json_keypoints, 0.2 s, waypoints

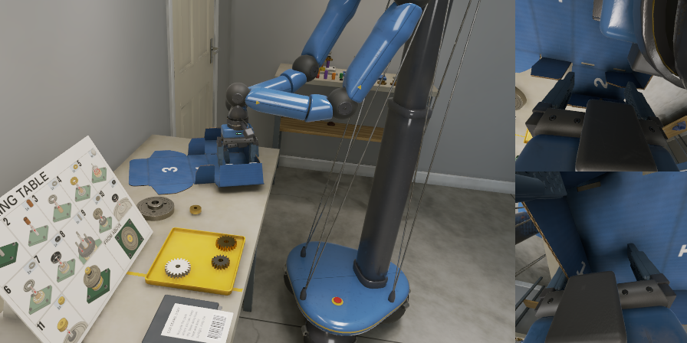R 499 32 21, -13 -1 -99, 99 9 -13, 93. L 535 141 79, -1 0 -100, -100 -9 1, 94. Base. Camera 700 1349 666, -17 -87 -45, -98 16 6
{"right": {"points": [513.9, 33.5, 140.3, 442.9, 26.9, 28.4, 554.9, 36.9, 14.1]}, "left": {"points": [536.1, 140.7, 198.6, 478.2, 135.5, 79.1, 591.5, 145.8, 78.0]}, "base": [0.0, 0.0, 0.000]}

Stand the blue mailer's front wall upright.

{"right": {"points": [506.3, 30.5, 120.1, 435.1, 23.8, 8.2, 547.8, 33.9, -6.1]}, "left": {"points": [533.7, 140.8, 194.7, 476.8, 135.9, 74.8, 590.3, 146.0, 74.7]}, "base": [0.1, 0.1, 0.001]}
